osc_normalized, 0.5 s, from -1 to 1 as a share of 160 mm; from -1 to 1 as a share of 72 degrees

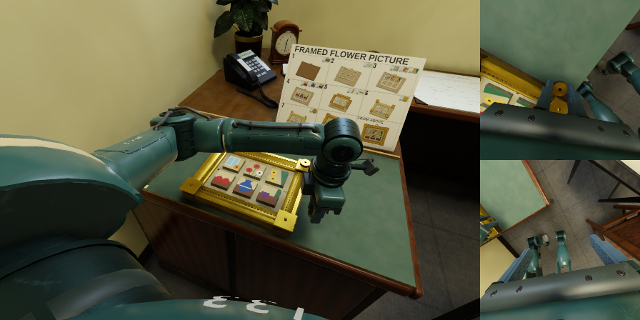R 373 -185 1047, 0 0 -100, 0 -100 0, 110. L 444 99 822, 1 -1 -100, -84 -54 0, 26. Base. Head 37 43. Camera 95 50 1273, 58 44 -68, 61 -80 0

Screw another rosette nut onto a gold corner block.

[0.000, 0.000, 0.000, 0.000, 0.000, 0.000, -1.00, -0.112, 0.113, 0.078, -0.004, 0.001, 0.535, 0.97, 0.000, 0.000, 0.000, 0.000, 0.000]
